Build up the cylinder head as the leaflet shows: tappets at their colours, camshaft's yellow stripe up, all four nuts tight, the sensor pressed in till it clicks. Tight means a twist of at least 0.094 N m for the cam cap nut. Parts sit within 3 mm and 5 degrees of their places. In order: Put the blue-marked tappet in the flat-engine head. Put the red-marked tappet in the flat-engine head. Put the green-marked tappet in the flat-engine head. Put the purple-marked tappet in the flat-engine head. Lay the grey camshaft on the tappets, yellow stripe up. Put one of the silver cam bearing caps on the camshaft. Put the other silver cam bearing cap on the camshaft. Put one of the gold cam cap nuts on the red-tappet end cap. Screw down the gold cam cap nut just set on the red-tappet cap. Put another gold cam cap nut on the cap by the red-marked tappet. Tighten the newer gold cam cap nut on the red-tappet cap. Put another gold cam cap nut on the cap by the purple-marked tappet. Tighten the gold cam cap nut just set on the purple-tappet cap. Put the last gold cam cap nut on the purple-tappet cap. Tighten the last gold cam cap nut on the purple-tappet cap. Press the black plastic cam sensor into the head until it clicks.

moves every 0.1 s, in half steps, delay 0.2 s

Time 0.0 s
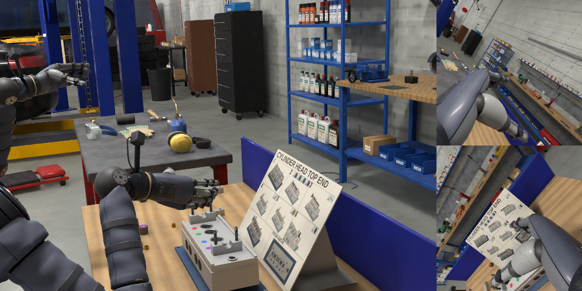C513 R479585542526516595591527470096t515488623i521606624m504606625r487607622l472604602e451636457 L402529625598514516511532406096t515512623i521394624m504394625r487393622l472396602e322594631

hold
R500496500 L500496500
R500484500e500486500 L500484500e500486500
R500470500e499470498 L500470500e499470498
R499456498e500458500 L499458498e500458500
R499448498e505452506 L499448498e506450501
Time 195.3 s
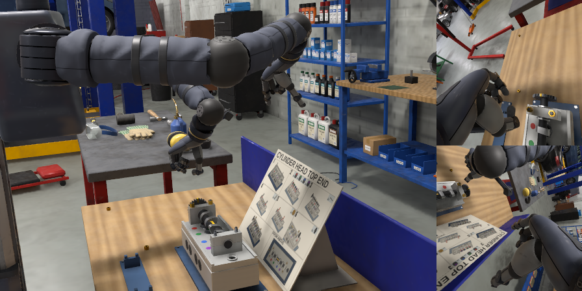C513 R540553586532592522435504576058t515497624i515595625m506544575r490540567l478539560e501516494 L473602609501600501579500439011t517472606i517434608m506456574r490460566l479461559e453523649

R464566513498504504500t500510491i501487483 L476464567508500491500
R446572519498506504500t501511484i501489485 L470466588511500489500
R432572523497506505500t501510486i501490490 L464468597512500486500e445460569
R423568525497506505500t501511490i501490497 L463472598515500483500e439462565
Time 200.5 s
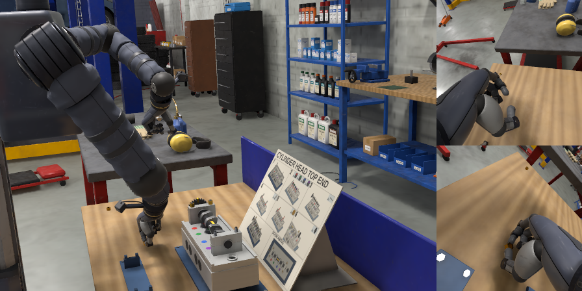C513 R437658620500600500461500592002t517534606i518557609m506544569r490540561l479540555e456578526 L454586667530592525578492437011t517472606i517434608m506456574r490460566l479461559e409506686

R531410471500480500500
R542410459498476501500m500500497r500501497l500500498
R554418450498474501500
R562426443498472501500
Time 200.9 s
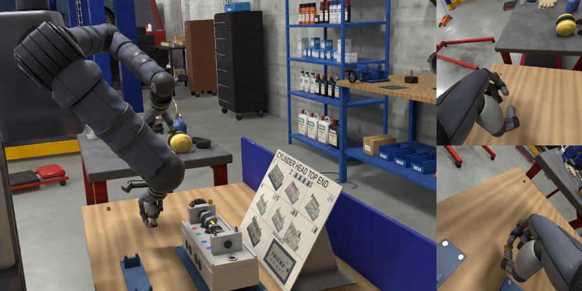C513 R443640614500600500448500585001t518534606i519557608m506544566r490540558l479540553e469572519 L454586667530592525578491437011t517472606i517434608m506456574r490460566l479461559e409506686

R569438438498468501500m500501498r499501499l500501499
R573446435498468501500
R575454431498466501500
R577460429498466501500r500501499l500501499e538456458
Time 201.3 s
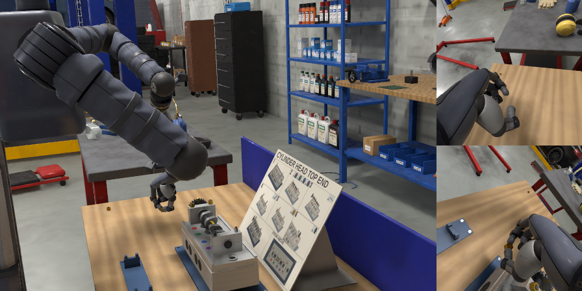C513 R460625599501600500429501570002t518534606i519557608m506544563r490542557l478541552e481563508 L454586667530592525578492437011t517472606i517434608m506456574r490460566l479461559e409506686

R580468427498466501500
R582474426498468501500
R583482425498468501500
R583488425498470501500
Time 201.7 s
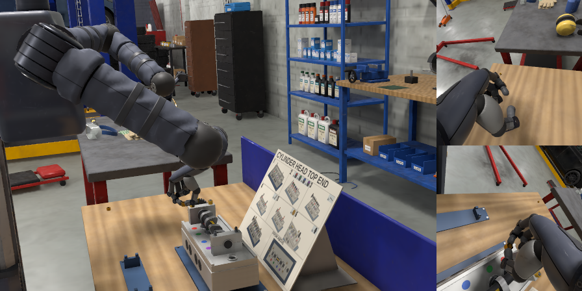C513 R474618586501600500415501553002t518534606i519557608m506545563r490542556l478542551e487555500 L454586667530592525578492437011t517472606i517434608m506456574r490460566l479461559e409506686

R583492425500472500500
R580500424500474500500
R578508428498478501500e510480487
R569516436498482501500e509484498
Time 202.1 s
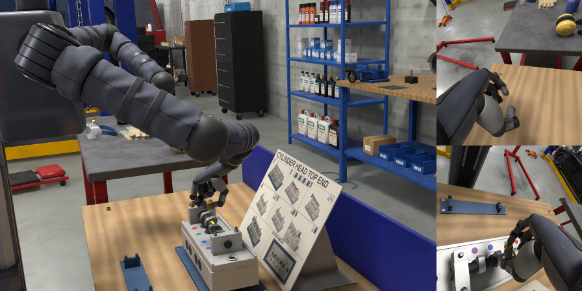C513 R492617570501600500406501534002t518534606i519557608m506545563r490542556l478542551e490550493 L454586667530592525578492437011t517472606i517434608m506456574r490460566l479461559e409506686

R550526453500486500500e504494505
R532530472499490498500
R513520487499494498500
hold
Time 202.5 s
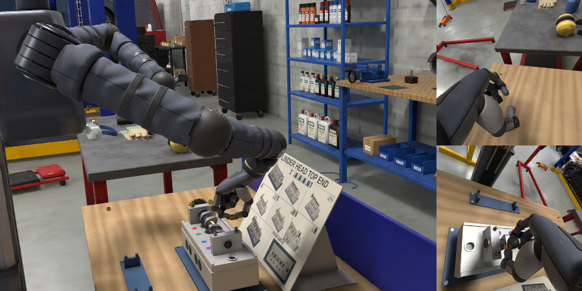C513 R503622559500600500403500524002t518534606i519557608m506545563r490542556l478542551e491549494 L454586667530592525578492437011t517472606i517434608m506456574r490460566l479461559e409506686

R500500500
R500500500
Rt501507497i501491495r500501500
R500504503t501508496i501491494
R501508504
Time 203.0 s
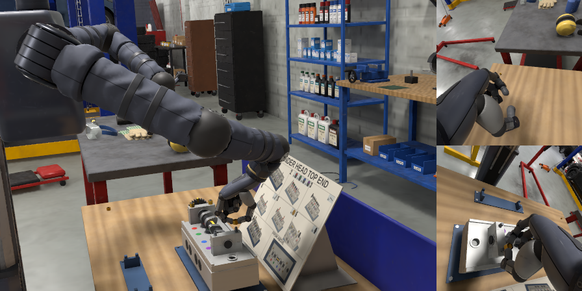C513 R504623559500600500403500523002t518534606i519557608m506545563r490542556l478542551e490549494 L454586667530592525578492437011t517472606i517434608m506456574r490460566l479461559e409506686

R500512503
R500514500
R500516500
R500516500500506500500
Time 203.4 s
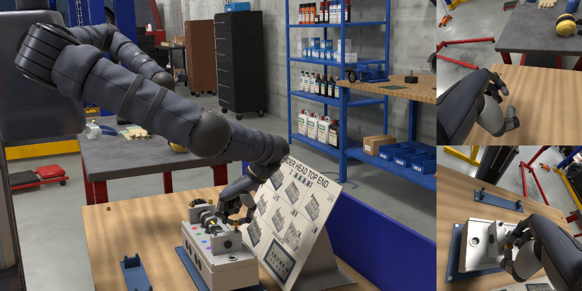C513 R504625559500600500403500523002t518534606i518557608m506545563r490543556l478542551e490550496 L454586667530592525578492437011t517472606i517434608m506456574r490460566l479461559e409506686

R500512500500534500500
R503504500500566500500
R504502499500584500500
R503502498500588500500e480504419
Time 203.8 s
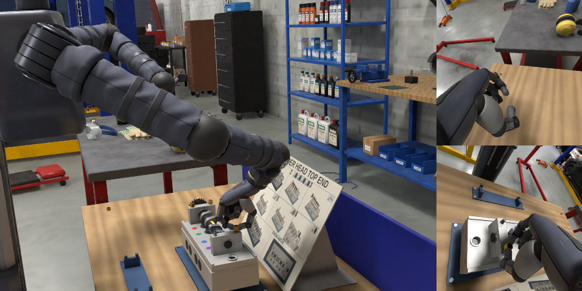C513 R504627559500600500411501545002t519534606i518557608m506545563r490543556l478542551e488552490 L454586667530592525578491437011t517472606i517434608m506456574r490460566l479461559e409506686

R503502498500588500500
R503502498500586500500
R503502498502584499500
R503502495502584499500
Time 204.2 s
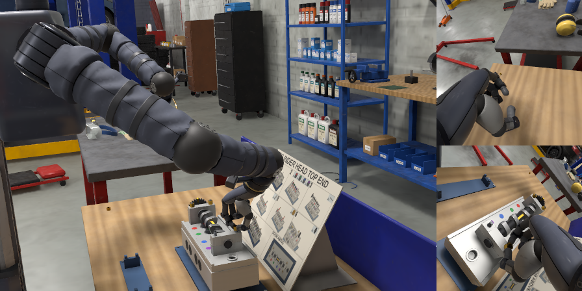C513 R505627559500600499449501586002t519534606i518557607m506545563r490543556l478542551e484553474 L454586667530592525578492437011t517472606i517434608m506456574r490460566l479461559e409506686

R503502495500580500500
R502502496500574500500
R502502496500574500500e463528473
R500502497500576500500
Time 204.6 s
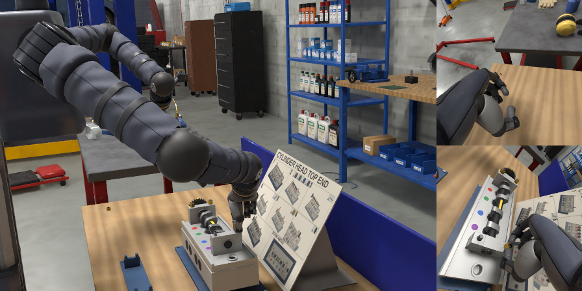C513 R505627559500600499505501600002t519534606i518557607m506545563r490543556l478542551e479553464 L453586667530592525578491437011t517472606i517434608m506456574r490460566l479461559e409506686

R499502496500580500500
R501502494500584497500
R501502494500586497500
R499502496500588500500t499509496i502490495
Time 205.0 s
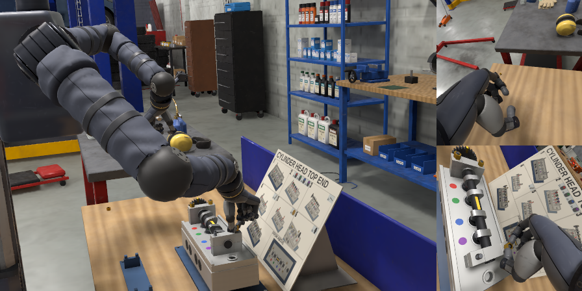C513 R505627558499600500558501582002t519534606i518557607m506545563r490543556l478542551e468564463 L454586667530592525578492437011t517472606i517434608m506456574r490460566l479461559e409506686

R499502496500588500500
R499502496499586498500
R499502496497586500500e466548573
R499502496498588501500
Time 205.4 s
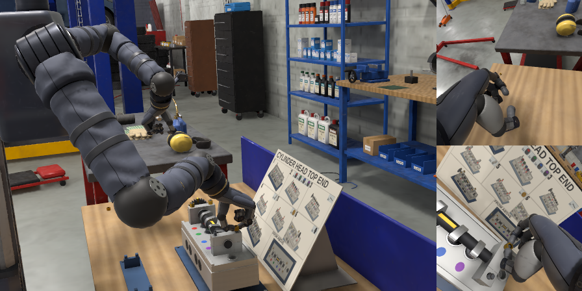C513 R505627557500600501597500524002t518534606i519557608m506545563r490543556l478542551e457577473 L454586667530592525578492437011t517472606i517434608m506456574r490460566l479461559e409506686

R498502497498588501500
R498502497497586500500e476526590
R498502497497574500500t500505497i501494497
R498502497500546500500t500501500i500499500
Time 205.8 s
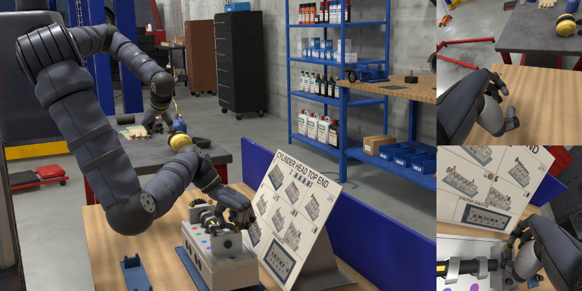C513 R504627557500600501595501468002t518533607i519557608m506545563r490543556l478542551e450585491 L454586667530592525578491437011t517472606i517434608m506456574r490460566l479461559e409506686

R498502497500520500500t500499500i500501500
Rt500497500i500503500
Rt500495501i500504500
hold
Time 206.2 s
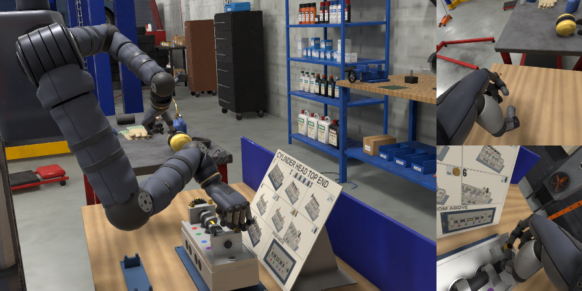C513 R504627557500600500581500442004t518532607i519558608m506545563r490543556l478542551e449586498 L454586667530592525578492437011t517472606i517434608m506456574r490460566l479461559e409506686

Rt500498500
Rt499502499i499502500m500499505r500498503l501498502
R501498502m500498507r500497504l500499502
R501498502t500502499m500498508r500499505l501498506
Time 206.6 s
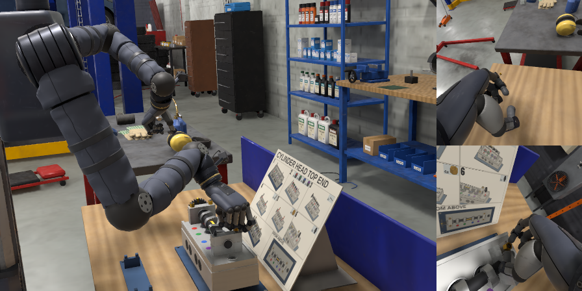C513 R504628557500600500581500442009t518528607i519561608m506545563r490543556l478542551e449586498 L454586667530592525578492437011t517472606i517434608m506456574r490460566l479461559e409506686

Rm500500506r500499503l500499503
Rm500501504
Rm500501502r500500502l500500502
Rr500500502
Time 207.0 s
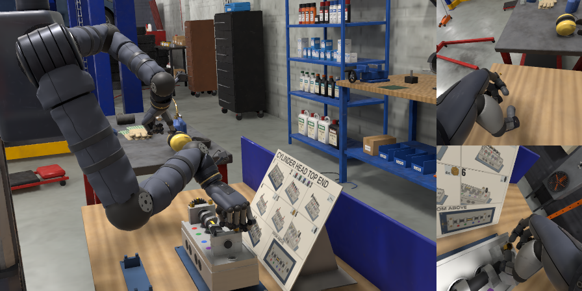C513 R504627557500600500581500442007t518531606i518563608m506543572r490541561l478540556e449586498 L454586667530592525578492437011t517472606i517434608m506456574r490460566l479461559e409506686

R500500500500498500500
R501500502500470500500r500500502l500500502
R503500500501434502500m500500501r500500502
R503500498501412502500r500500502e527474402
R503500498500406500500l501500501
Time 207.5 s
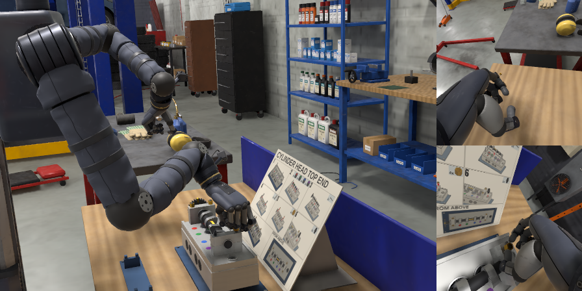C513 R504627558500600500589500455007t518531606i518563608m506543573r490540564l478540558e450585491 L454586667530592525578491437011t517472606i517434608m506456574r490460566l479461559e409506686

R504500499500402500500r500500501
R504500502501400502500e544444410
R504498502501400502500
R501500502501400502500
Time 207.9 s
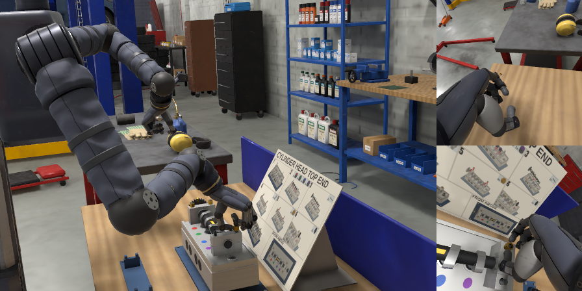C513 R505628557500600499595501532007t518531606i518563608m506543574r490540566l479539559e458576472 L454586667530592525578492437011t517472606i517434608m506456574r490460566l479461559e409506686

R501500502503402500500
R501498502503406500500
R502498503501414502500
R502498503501422502500
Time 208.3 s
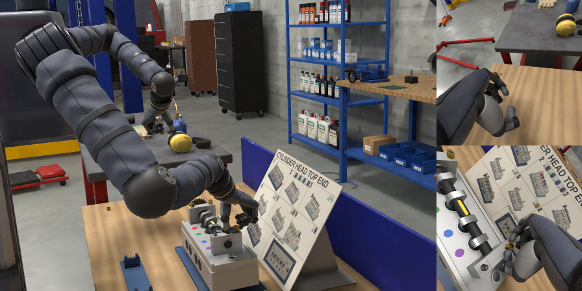C513 R505628558500600499550501586007t518531606i518563608m506543574r490540566l479539560e470561463 L454586667530592525578492437011t517472606i517434608m506456574r490460566l479461559e409506686

R502498503501426502500e553446519
R501498502501426502500
R501498502501426502500
R498498504501422502500
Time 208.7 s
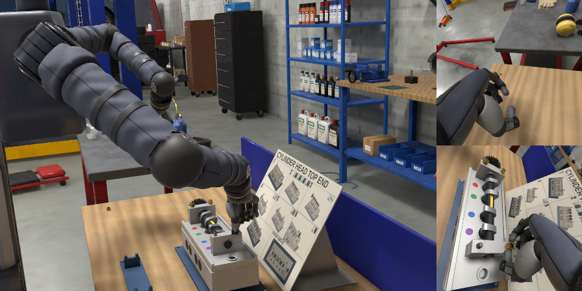C513 R505628558501600499504501600007t518531606i518563608m506543574r490540566l479539560e481551466 L454586667530592525578492437011t517472606i517434608m506456574r490460566l479461559e409506686

R498498504501416502500
R497498502501408502500
R497498502500406500500e529496582
R497500502498418501500t500505500i501494499
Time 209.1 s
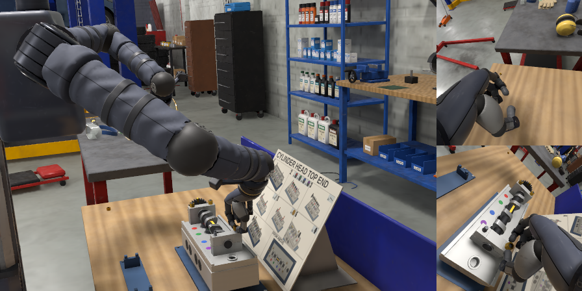C513 R505628559500600500447500585007t518531606i518563608m506543574r490540566l479539560e486552478 L454586667530592525578492437011t517472606i517434608m506456574r490460566l479461559e409506686

R498500501498454501500
R499500498500492500500i501495500
R499500498499508498500t499498500i500495500
R499500498499520498500t500500499i500498499
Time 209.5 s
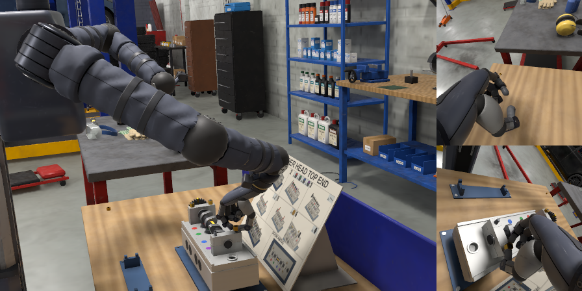C513 R504627559500600500415500553002t518533607i518559608m506543574r490540566l479539560e488551488 L454586667530592525578492437011t517472606i517434608m506456574r490460566l479461559e409506686

R502502499499554498500t501505497i501495497m500500498r500500498l500500498
R503502498500586500500t501510495i501493495m500500497r500500497e479500422
R502500496500598500500m500500497l501500497
R502500496500596500500t501510496i502491496m500500497r500500497
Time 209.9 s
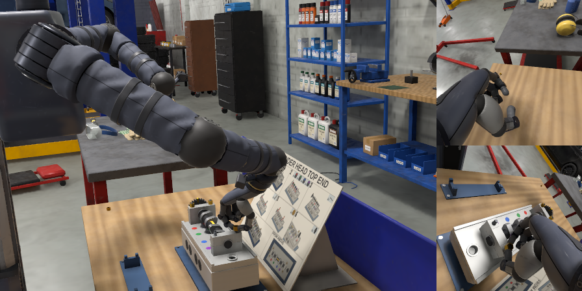C513 R505628559501600499433501574002t518533606i519557607m506543573r490540565l479540559e486551478 L454586667530592525578491437011t517472606i517434608m506456574r490460566l479461559e409506686

R500500497502590499500m500500497r500500497l501500498
R499500498502582499500t501509496m500500497l500500498e466514453
R496500498502578499500m500500497r500500497l500500498e443548463
R496502498500580500500e435562475
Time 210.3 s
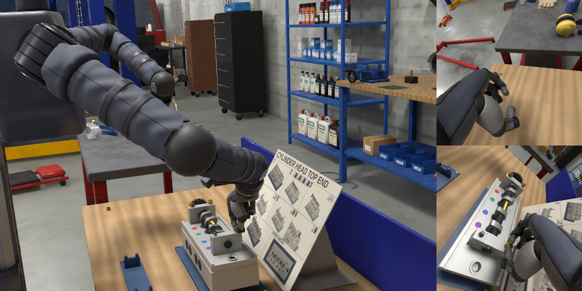C513 R505627559500600499495501600001t518534606i519558608m506543569r490540561l479540556e481551466 L454586667530592525578492437011t517472606i517434608m506456574r490460566l479461559e409506686

R496502498500584500500i501491495m500500497r500501497l500500498
R496500498499590498500
R497500500499598498500
R497500500500604497500i501490494m500501498r499501498l500501498
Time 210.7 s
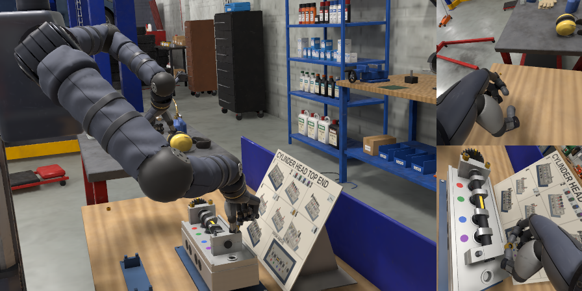C513 R505627558499600500552501586001t518534606i519558608m506543565r491541558l479540553e467564463 L454586667530592525578492437011t517472606i517434608m506456574r490460566l479461559e409506686

R497500500500606497500
R497500500499606498500
R497500500499606498500m500501499r500502499l500501499e455556599
R498500501499606498500
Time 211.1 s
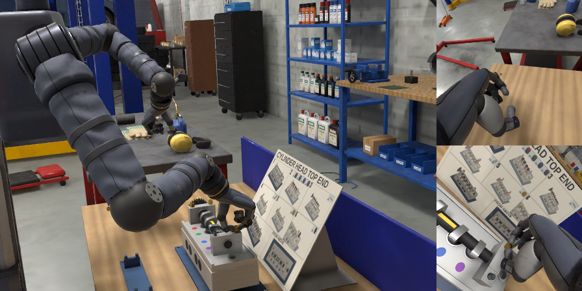C513 R505628557499600501596500527002t518534606i518557608m506544563r490542556l478541551e453580476 L454586667530592525578492437011t517472606i517434608m506456574r490460566l479461559e409506686

R498498501498592501500t501505498i501494497r500501500
R498498501498556501500t500501500i500499500m500499500r500499500l500499500
R500498503499524498500t500499500i500501500l500499501
Rt500497501i500503500r500499500
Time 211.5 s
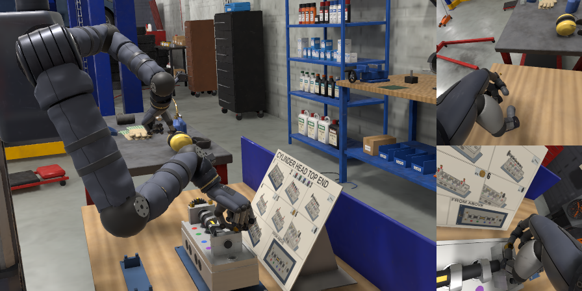C513 R504628557499600501591501458003t518533607i518558608m506545562r490543556l478541551e447586494 L454586667530592525578492437011t517472606i517434608m506456574r490460566l479461559e409506686

R500500500t501496500i500504500
hold
Rt500499499i499503499m500500503r500499502l501500502
Rt500501499m500499506r500499506l501500503
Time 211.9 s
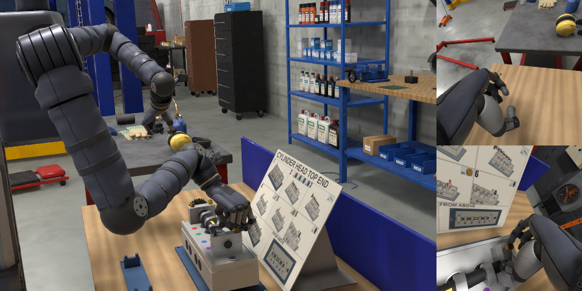C513 R504627557500600501589500455007t518530607i518561609m506544563r490542556l478541551e447587495 L454586667530592525578492437011t517472606i517434608m506456574r490460566l479461559e409506686

Rm500501507l501499503
R500500497m500500506l501499505
Rm500500506r500500502
Rm500499504r500500502l500500504
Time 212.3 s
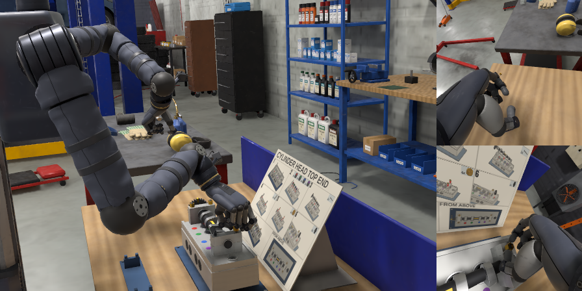C513 R504628557500600500589500455008t518530606i518563608m506544569r490541561l479540555e447587495 L454586667530592525578492437011t517472606i517434608m506456574r490460566l479461559e409506686

Rm500500502r500500502l500500502
Rm500500501r500500502
R500500500500498500500r500500502
R500500500500466500500
R503500500498426501500e525478419
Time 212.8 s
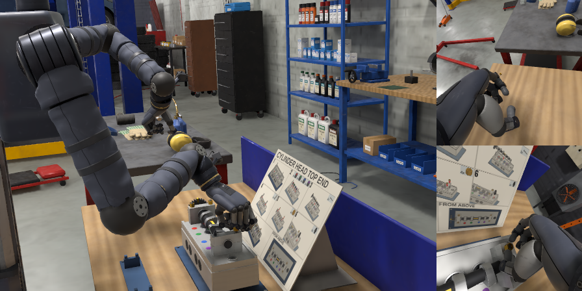C513 R504628557500600500589500455008t518531606i518563608m506543573r490541564l479539559e447587495 L454586667530592525578492437011t517472606i517434608m506456574r490460566l479461559e409506686

R503500498498404501500
R503500498501398502500
R500500500501396502500e547442405
R501498502501396502500
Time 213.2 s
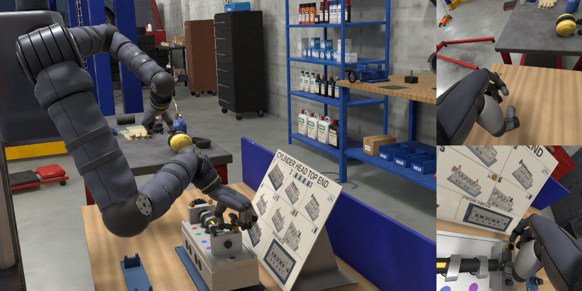C513 R505628557500600499600500507008t518531606i518563608m506543574r490541565l479539559e453580477 L454586667530592525578491437011t517472606i517434608m506456574r490460566l479461559e409506686

R502500503501398502500
R502500503501398502500
R501500502501404502500
R502498499504414502500
